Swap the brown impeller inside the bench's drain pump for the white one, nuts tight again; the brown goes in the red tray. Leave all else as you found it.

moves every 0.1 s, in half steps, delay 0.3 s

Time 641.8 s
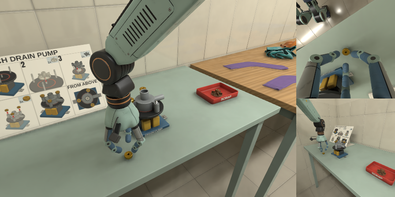C530 R480593339500600500415500552034t500475647i521512647m479513646e541480303

R502520499m508495500
R500506500t500505500i496498500
Rt500505500i495497500m504498500
Rt500503500m499500500
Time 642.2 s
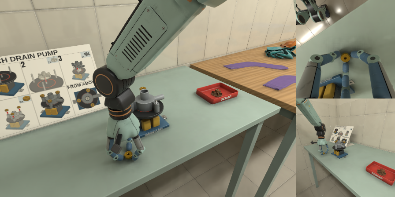C530 R480601339500600500415500552027t500478647i519511647m481511646e538483306

Rt500502499i499499499m501499499
Rt500505498i495497497m507496497
Rt500508496i491495495m511493495
R500496500498496501500
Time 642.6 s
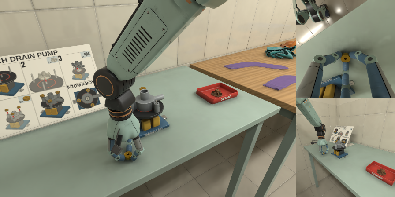C530 R480601339500600500415500552023t500480647i517510647m484510647e538483306

R500476500498486501500m508495496
R500452500500472500500m508495496
R503428503500442500500
R507412508500412500500m509494496
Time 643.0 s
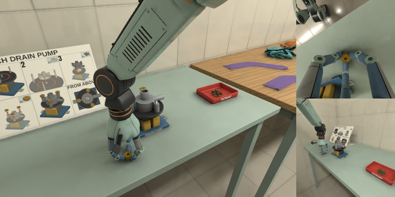C530 R480599339500600499412500548020t500481646i516510646m486508646e539482305

R512398519500400500500t500508497i489494495m510494495
R522394531498398501500t500509496i488493494m511493494
R535406548498398499500m512493494
R547420561499396498500
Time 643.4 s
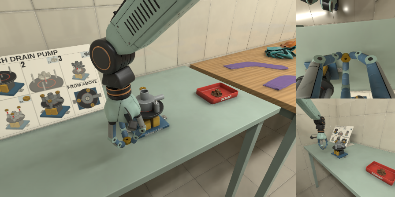C530 R481580341500600500400500492020t500482646i516510646m486509646e546476301

R556442575500396500500
R563466584500396500500
R559486578499396498500
R549498567499398498500
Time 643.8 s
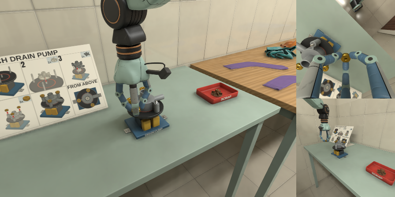C530 R491563354499600500435499424020t500482646i516509646m486508646e554473300

R535508546500398500500
R520514525500404500500
R510510512502440499500
R503504503502478499500
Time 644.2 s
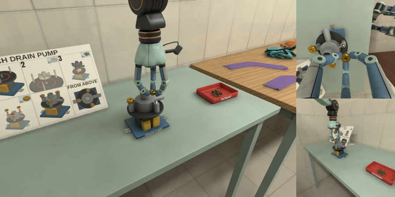C530 R502561368500600499506499400020t500482646i516509646m486508646e556475305

hold
hold
hold
R500510500
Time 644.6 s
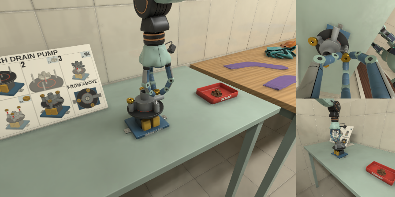C530 R503563370500600500533500406020t500482646i516509646m486508646e556475305

R499520498
R499524496
R497522497
R498516499
R500512500
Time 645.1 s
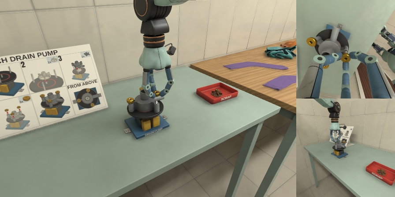C530 R503566370500600500533500406020t500482646i516509646m486508646e555476306

R502510499
R500510500
R500510500
R500508500500506500500i487493493m510492494
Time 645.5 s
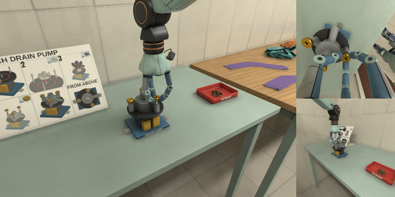C530 R503569369500600500533500406020t500482646i516509646m486508646e555476307

R500504500500538500500
R498502501500574500500
R498502501500590500500
R499502502500590500500
